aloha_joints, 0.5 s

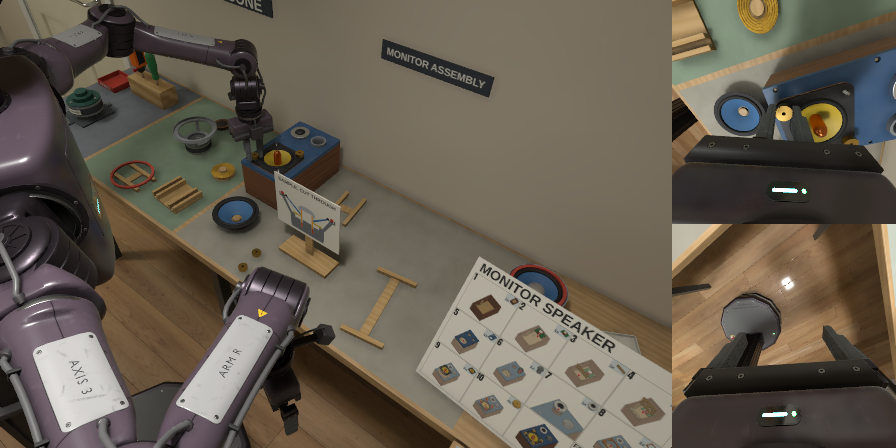R joints 101 84 -121 133 -75 -12 137, 302 -312 193, 0 0 -100, 0 -100 0, 110. L joints 80 56 -98 75 -72 -1 22, 516 393 149, 0 0 -100, 100 6 0, 22. Torso joints 874. Base. Camera 213 -673 979, 33 62 -71, 89 -45 2
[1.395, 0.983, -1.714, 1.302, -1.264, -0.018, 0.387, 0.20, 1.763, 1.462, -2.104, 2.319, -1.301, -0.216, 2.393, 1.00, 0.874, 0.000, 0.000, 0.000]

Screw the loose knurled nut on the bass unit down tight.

[1.501, 0.969, -1.884, 1.321, -1.201, 0.050, -0.757, 0.12, 1.762, 1.461, -2.104, 2.319, -1.301, -0.216, 2.393, 1.00, 0.874, 0.000, 0.000, 0.000]
